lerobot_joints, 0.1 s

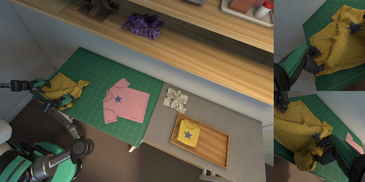R joints 130 47 -98 124 68 -78 78, 539 -86 15, 0 0 -100, 100 4 0, 32, tips 16 26 123, 21 73 125, 4 75 124, -13 72 122, -27 74 109. L joints 121 53 -89 120 65 -78 67, 565 125 16, 0 -1 -100, -100 5 0, 39, tips 16 -24 123, 21 -77 125, 4 -79 125, -13 -77 122, -28 -79 110. Torso joints 79. Base. Camera 325 -625 1007, 48 9 -87, 39 -91 12
{"right_j1.pos": 130.3, "right_j2.pos": 47.2, "right_j3.pos": -98.1, "right_j4.pos": 123.7, "right_j5.pos": 67.6, "right_j6.pos": -78.0, "right_j7.pos": 77.7, "right_grip.pos": 34, "right_thumb_x.pos": 15.6, "right_thumb_y.pos": 26.3, "right_thumb_z.pos": 123.0, "right_index_x.pos": 21.1, "right_index_y.pos": 72.6, "right_index_z.pos": 124.5, "right_middle_x.pos": 3.7, "right_middle_y.pos": 74.6, "right_middle_z.pos": 124.3, "right_ring_x.pos": -12.5, "right_ring_y.pos": 72.1, "right_ring_z.pos": 121.8, "right_little_x.pos": -27.2, "right_little_y.pos": 74.0, "right_little_z.pos": 109.4, "left_j1.pos": 120.6, "left_j2.pos": 53.4, "left_j3.pos": -88.7, "left_j4.pos": 120.4, "left_j5.pos": 65.4, "left_j6.pos": -78.3, "left_j7.pos": 66.9, "left_grip.pos": 40, "left_thumb_x.pos": 15.6, "left_thumb_y.pos": -24.3, "left_thumb_z.pos": 123.4, "left_index_x.pos": 20.7, "left_index_y.pos": -77.1, "left_index_z.pos": 125.4, "left_middle_x.pos": 3.9, "left_middle_y.pos": -79.1, "left_middle_z.pos": 124.9, "left_ring_x.pos": -12.6, "left_ring_y.pos": -76.8, "left_ring_z.pos": 121.8, "left_little_x.pos": -27.7, "left_little_y.pos": -79.1, "left_little_z.pos": 109.6, "t1.pos": 79.4, "forward.pos": 0.0, "left.pos": 0.0, "turn_left.pos": 0.0}

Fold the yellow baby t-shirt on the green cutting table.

{"right_j1.pos": 130.3, "right_j2.pos": 47.5, "right_j3.pos": -98.1, "right_j4.pos": 124.3, "right_j5.pos": 67.5, "right_j6.pos": -78.2, "right_j7.pos": 78.0, "right_grip.pos": 5, "right_thumb_x.pos": 16.6, "right_thumb_y.pos": 45.3, "right_thumb_z.pos": 118.0, "right_index_x.pos": 20.1, "right_index_y.pos": 60.6, "right_index_z.pos": 122.5, "right_middle_x.pos": 4.7, "right_middle_y.pos": 66.6, "right_middle_z.pos": 123.3, "right_ring_x.pos": -12.5, "right_ring_y.pos": 69.1, "right_ring_z.pos": 121.8, "right_little_x.pos": -27.2, "right_little_y.pos": 71.0, "right_little_z.pos": 109.4, "left_j1.pos": 120.5, "left_j2.pos": 53.8, "left_j3.pos": -88.7, "left_j4.pos": 121.0, "left_j5.pos": 65.6, "left_j6.pos": -78.6, "left_j7.pos": 67.1, "left_grip.pos": 12, "left_thumb_x.pos": 17.1, "left_thumb_y.pos": -41.5, "left_thumb_z.pos": 119.3, "left_index_x.pos": 20.7, "left_index_y.pos": -64.1, "left_index_z.pos": 123.4, "left_middle_x.pos": 3.9, "left_middle_y.pos": -70.1, "left_middle_z.pos": 123.9, "left_ring_x.pos": -12.6, "left_ring_y.pos": -70.8, "left_ring_z.pos": 121.8, "left_little_x.pos": -27.7, "left_little_y.pos": -73.1, "left_little_z.pos": 109.6, "t1.pos": 79.0, "forward.pos": 0.1, "left.pos": 0.1, "turn_left.pos": 0.0}
